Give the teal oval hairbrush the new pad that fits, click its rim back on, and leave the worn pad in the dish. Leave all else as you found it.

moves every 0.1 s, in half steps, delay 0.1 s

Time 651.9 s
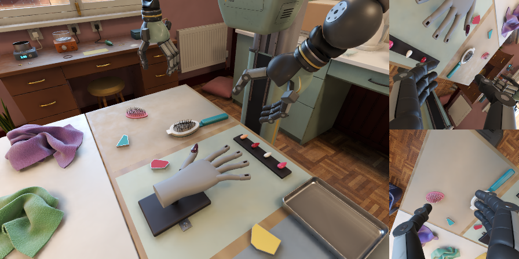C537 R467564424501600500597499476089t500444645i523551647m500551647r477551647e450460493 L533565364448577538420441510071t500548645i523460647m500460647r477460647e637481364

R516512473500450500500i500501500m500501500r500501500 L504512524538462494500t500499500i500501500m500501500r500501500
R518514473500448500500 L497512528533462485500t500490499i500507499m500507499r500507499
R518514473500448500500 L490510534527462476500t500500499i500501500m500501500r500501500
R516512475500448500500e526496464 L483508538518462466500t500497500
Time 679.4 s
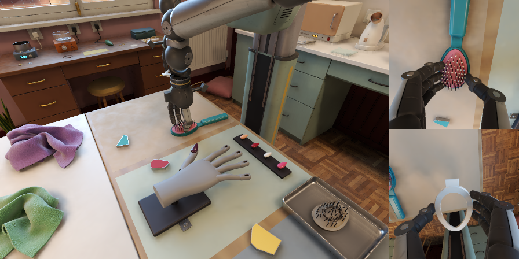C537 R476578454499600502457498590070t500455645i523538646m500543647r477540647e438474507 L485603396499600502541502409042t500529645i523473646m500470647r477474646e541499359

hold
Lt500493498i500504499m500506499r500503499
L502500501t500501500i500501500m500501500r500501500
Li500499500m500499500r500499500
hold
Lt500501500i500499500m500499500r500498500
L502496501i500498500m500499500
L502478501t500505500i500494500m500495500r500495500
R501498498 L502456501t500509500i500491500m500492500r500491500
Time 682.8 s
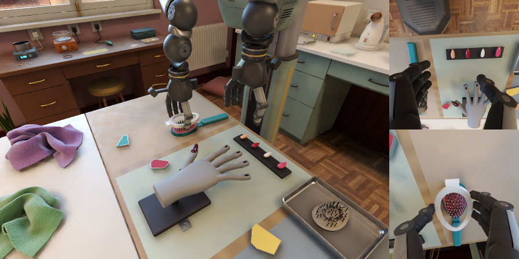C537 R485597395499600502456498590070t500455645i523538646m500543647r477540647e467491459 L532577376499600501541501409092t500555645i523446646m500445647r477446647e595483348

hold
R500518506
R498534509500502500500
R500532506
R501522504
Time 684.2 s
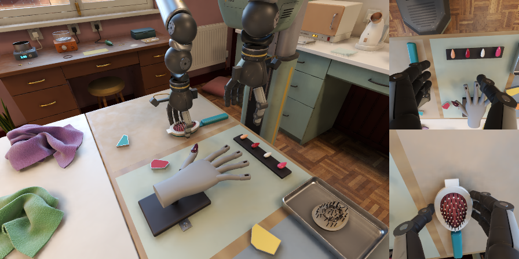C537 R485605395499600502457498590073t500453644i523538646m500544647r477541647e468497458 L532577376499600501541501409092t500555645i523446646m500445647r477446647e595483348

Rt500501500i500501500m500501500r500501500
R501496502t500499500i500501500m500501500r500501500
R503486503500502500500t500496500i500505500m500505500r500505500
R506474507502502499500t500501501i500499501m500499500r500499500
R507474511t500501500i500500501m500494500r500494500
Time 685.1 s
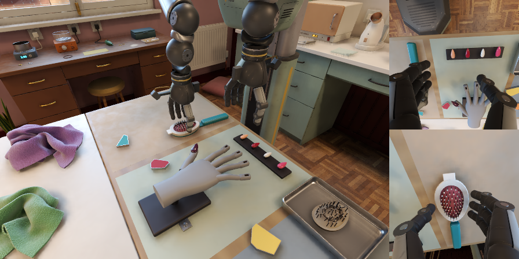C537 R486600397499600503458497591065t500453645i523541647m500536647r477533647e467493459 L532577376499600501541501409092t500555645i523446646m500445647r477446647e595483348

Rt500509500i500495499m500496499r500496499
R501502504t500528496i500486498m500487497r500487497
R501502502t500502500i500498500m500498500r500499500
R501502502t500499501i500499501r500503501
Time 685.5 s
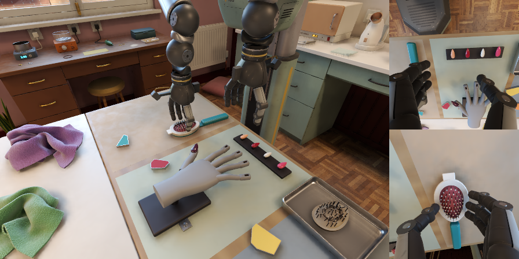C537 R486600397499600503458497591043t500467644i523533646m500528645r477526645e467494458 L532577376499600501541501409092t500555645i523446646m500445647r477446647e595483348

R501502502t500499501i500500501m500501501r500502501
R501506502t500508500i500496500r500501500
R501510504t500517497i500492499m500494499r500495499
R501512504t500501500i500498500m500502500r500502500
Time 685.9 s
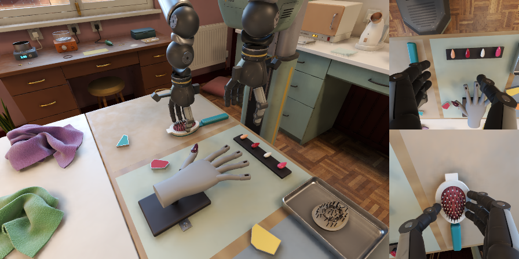C537 R487602396499600502458497591045t500468645i523530646m500530646r477528646e467495458 L532577376499600501541501409092t500555645i523446646m500445647r477446647e595483348

R499516504t500501500m500499500r500499500
R500522506r500501500 L499500502
R500526506r500501501
R500530506
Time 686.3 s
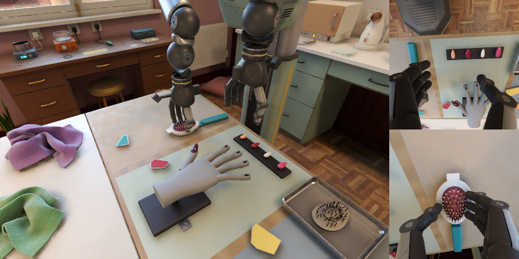C537 R487602396499600502458497591046t500467644i523530646m500530646r477528645e468495458 L532577376499600501541501409092t500555645i523446646m500445647r477446647e595483348

R500530506t500500501
hold
R500530506500500500500
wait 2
R500518506
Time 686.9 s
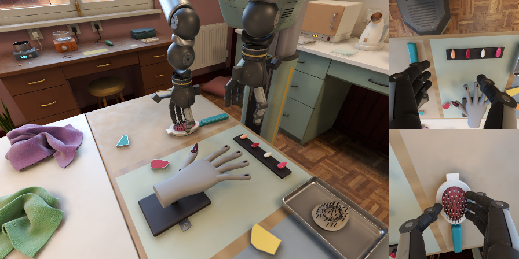C537 R487602396499600503458497591046t500467644i523530646m500530646r477528645e468496458 L532577376499600501541501409092t500555645i523446646m500445647r477446647e595483348

R500506506
R500496506
R500486506m500499500
R502464506i500499500r500500499
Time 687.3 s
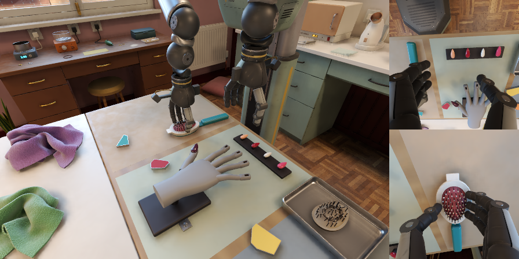C537 R486601397499600503458497591046t500466645i523531647m500530646r477528647e467494458 L531578376499600501541501409092t500555645i523446646m500445647r477446647e595483348

R502442506t500500499m500501499r500499499
R504420514t500497500i500503500m500504500r500505500e497442511
R509406525t500493500i500507500m500508501r500509501e489434521
R513416550t500490500i500510500m500510501r500512501
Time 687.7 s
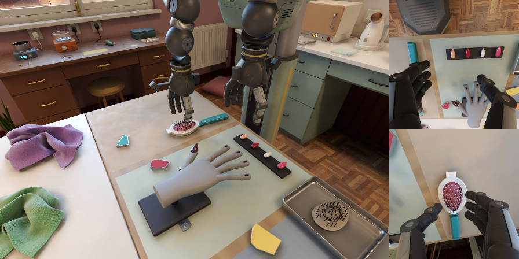C537 R487587398499600502458497591049t500466645i523532647m500532646r477530646e465482462 L531577376499600501541501409092t500555645i523446646m500445647r477446647e595483348

R517438574t500488500i500511500m500511500r500512500
R515464573t500488500i500512500m500512500r500512500e475462538
R512486555t500488500i500512500m500512500r500512500e490468523
R510496529t500488500i500512500m500512500r500512500e497482511
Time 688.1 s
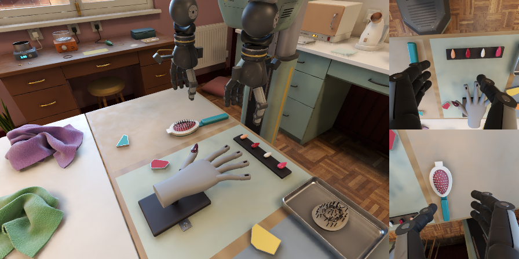C537 R490576412498600502458497591074t500453645i523545647m500545647r477545647e459473471 L531577376499600501541501409092t500555645i523446646m500445647r477446647e595483348

R504500509t500487500i500512500m500512500r500512500
Rt500487500i500512500m500511500r500512500
Rt500489500i500510500m500510500r500510500
Rt500494499i500506499
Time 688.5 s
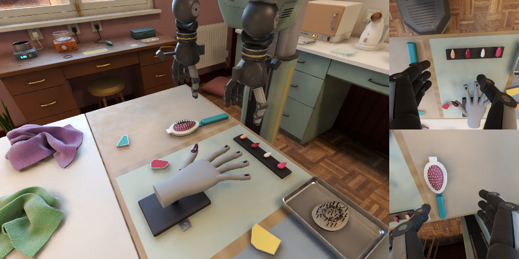C537 R491576414499600503458497591103t500439646i523560647m500559647r477559647e458473471 L531577376499600501541501409092t500555645i523446646m500445647r477446647e595483348

hold
hold
Rt500498500
hold
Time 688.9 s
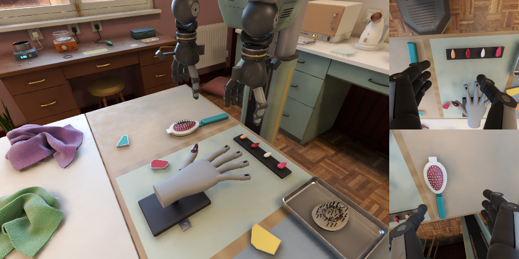C537 R491576414499600503458497591111t500436645i523564646m500564647r477563647e458473471 L531577376499600501541501409092t500555645i523446646m500445647r477446647e595483348

hold
hold
hold
hold
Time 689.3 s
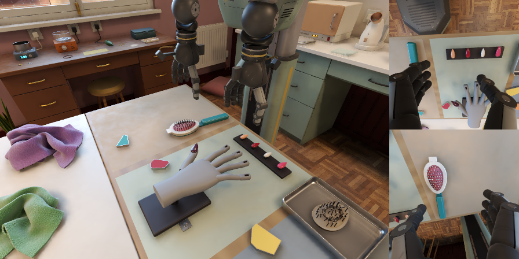C537 R491576414499600503458497591113t500434645i523564646m500564647r477563647e458473471 L531577376499600501541501409092t500555645i523446646m500445647r477446647e595483348

hold
hold
hold
hold
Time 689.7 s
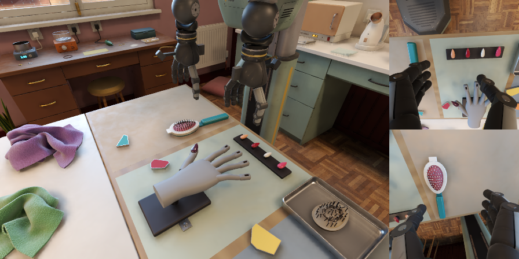C537 R491576414499600503458497591113t500434645i523564646m500564647r477563647e458473471 L531577376499600501541501409092t500555645i523446646m500445647r477446647e595483348

done
